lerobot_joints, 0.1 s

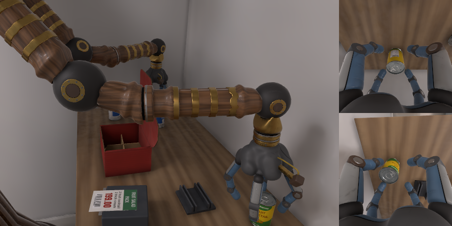R joints 25 39 -10 56 8 -88 -151, 799 -487 78, 11 0 -99, -70 71 -8, 93, tips 0 -57 179, 56 0 179, 0 57 179, -56 0 179. L joints -30 40 64 75 -40 -91 14, 734 347 79, 0 11 -99, -71 -70 -8, 94, tips 0 57 179, 57 0 179, 0 -57 179, -56 0 179. Torso joints 539. Base. Camera 376 -928 532, 31 88 -37, 95 -31 6
{"right_j1.pos": 24.8, "right_j2.pos": 38.6, "right_j3.pos": -10.1, "right_j4.pos": 56.3, "right_j5.pos": 8.1, "right_j6.pos": -88.2, "right_j7.pos": -151.0, "right_grip.pos": 48, "right_thumb_x.pos": 0.0, "right_thumb_y.pos": -56.5, "right_thumb_z.pos": 178.8, "right_index_x.pos": 56.4, "right_index_y.pos": -0.1, "right_index_z.pos": 178.7, "right_middle_x.pos": 0.0, "right_middle_y.pos": 56.6, "right_middle_z.pos": 178.9, "right_ring_x.pos": -56.3, "right_ring_y.pos": -0.2, "right_ring_z.pos": 179.2, "left_j1.pos": -29.6, "left_j2.pos": 39.7, "left_j3.pos": 63.6, "left_j4.pos": 75.3, "left_j5.pos": -40.3, "left_j6.pos": -91.0, "left_j7.pos": 13.7, "left_grip.pos": 48, "left_thumb_x.pos": 0.0, "left_thumb_y.pos": 56.9, "left_thumb_z.pos": 178.7, "left_index_x.pos": 56.6, "left_index_y.pos": 0.0, "left_index_z.pos": 178.7, "left_middle_x.pos": 0.0, "left_middle_y.pos": -56.6, "left_middle_z.pos": 178.6, "left_ring_x.pos": -56.1, "left_ring_y.pos": 0.1, "left_ring_z.pos": 178.8, "t1.pos": 538.6, "forward.pos": 0.0, "left.pos": 0.0, "turn_left.pos": 0.0}

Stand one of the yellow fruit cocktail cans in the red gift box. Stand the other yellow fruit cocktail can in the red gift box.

{"right_j1.pos": 24.8, "right_j2.pos": 38.3, "right_j3.pos": -10.1, "right_j4.pos": 56.6, "right_j5.pos": 8.1, "right_j6.pos": -88.2, "right_j7.pos": -150.9, "right_grip.pos": 48, "right_thumb_x.pos": 0.0, "right_thumb_y.pos": -56.6, "right_thumb_z.pos": 178.8, "right_index_x.pos": 56.5, "right_index_y.pos": -0.1, "right_index_z.pos": 178.6, "right_middle_x.pos": -0.1, "right_middle_y.pos": 57.1, "right_middle_z.pos": 178.8, "right_ring_x.pos": -56.4, "right_ring_y.pos": -0.3, "right_ring_z.pos": 179.1, "left_j1.pos": -29.6, "left_j2.pos": 39.7, "left_j3.pos": 63.6, "left_j4.pos": 74.9, "left_j5.pos": -40.2, "left_j6.pos": -90.7, "left_j7.pos": 13.9, "left_grip.pos": 48, "left_thumb_x.pos": 0.0, "left_thumb_y.pos": 56.4, "left_thumb_z.pos": 179.2, "left_index_x.pos": 56.4, "left_index_y.pos": 0.0, "left_index_z.pos": 178.7, "left_middle_x.pos": 0.0, "left_middle_y.pos": -56.4, "left_middle_z.pos": 178.7, "left_ring_x.pos": -56.5, "left_ring_y.pos": 0.1, "left_ring_z.pos": 178.8, "t1.pos": 538.6, "forward.pos": -0.2, "left.pos": 0.0, "turn_left.pos": 0.0}
